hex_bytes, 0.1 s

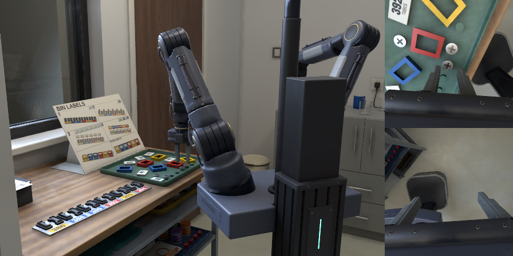R 434 300 1626, 0 100 0, 94 0 34, 110. L -37 471 1522, 0 100 0, 95 0 -30, 31. Base. Camera 523, 0 22 98, 100 0 0

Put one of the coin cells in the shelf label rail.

8008008008008008000008037F4811800800800B72800800800
